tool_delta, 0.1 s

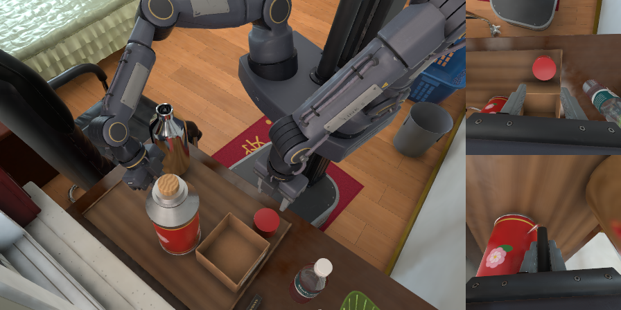R -136 778 421, 50 85 -17, 32 0 95, 17. L 129 699 364, -1 100 0, 72 0 -69, 57. Base. Camera 889, 4 82 57, 100 -5 0

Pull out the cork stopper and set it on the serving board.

R500500500500500500490 L481484450500501519500 B500500500
